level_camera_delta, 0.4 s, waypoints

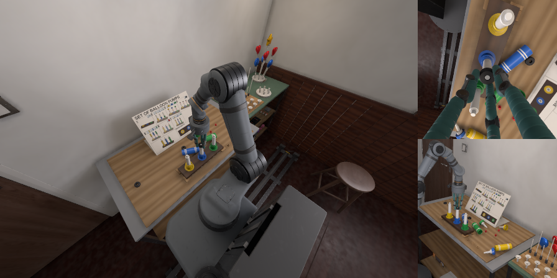R -47 669 503, 0 100 0, -97 0 -25, 32. Base. Camera 849, 0 78 63, 100 0 0

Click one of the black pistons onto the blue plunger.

R500495500499500499469 B500500500
